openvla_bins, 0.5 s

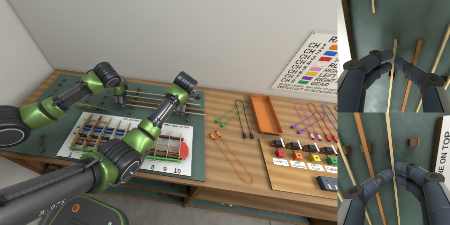R 59 -10 777, -5 66 75, -14 74 -66, 0, tips 0 -9 145, 12 9 146, -12 8 147. L -238 -50 795, -5 66 75, 14 -74 66, 1, tips 0 9 145, 12 -9 147, -12 -9 147. Base. Camera 650, 4 -62 -79

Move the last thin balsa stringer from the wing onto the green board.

127 131 132 128 128 128 0 128 128 128 128 128 128 128 128 128 128 132 132 128 128 128 0 128 128 128 128 128 128 128 128 128 128 128 128
